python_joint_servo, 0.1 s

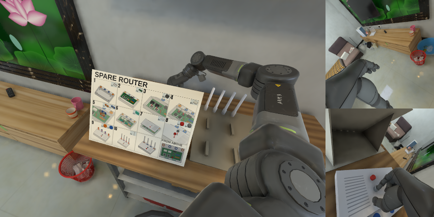R joints 104 74 -111 70 135 -64 -76, 488 -474 72, 1 2 -100, 52 85 2, 12, tips 15 27 125, 15 65 125, 6 43 74, -10 40 66, -21 39 60. L joints 85 103 -32 127 99 -95 37, 296 418 326, 0 0 -100, -98 -17 0, 96, tips 15 12 123, 21 -106 124, 4 -106 125, -13 -107 122, -28 -104 102. Torso joints 221. Base. Head -39 40. Camera 109 -52 530, 52 -49 -70, -63 -77 7
right.servo_j([1.822, 1.283, -1.945, 1.223, 2.352, -1.118, -1.326])
right.gripper.move(0.012)
right.move_thumb(0.015, 0.027, 0.125)
right.move_index(0.015, 0.065, 0.125)
right.move_middle(0.006, 0.043, 0.074)
right.move_ring(-0.010, 0.040, 0.066)
right.move_little(-0.021, 0.039, 0.060)
left.servo_j([1.480, 1.794, -0.563, 2.215, 1.721, -1.664, 0.648])
left.gripper.move(0.096)
left.move_thumb(0.015, 0.012, 0.123)
left.move_index(0.021, -0.106, 0.124)
left.move_middle(0.004, -0.106, 0.125)
left.move_ring(-0.013, -0.107, 0.122)
left.move_little(-0.028, -0.104, 0.102)
torso.move(0.221)
base.move(0.000, 0.000, 0.000)
head.move(-0.686, 0.700)

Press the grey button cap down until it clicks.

right.servo_j([1.846, 1.295, -1.939, 1.248, 2.309, -1.135, -1.286])
right.gripper.move(0.017)
right.move_index(0.014, 0.075, 0.127)
right.move_little(-0.021, 0.039, 0.059)
left.servo_j([1.485, 1.804, -0.566, 2.213, 1.726, -1.660, 0.641])
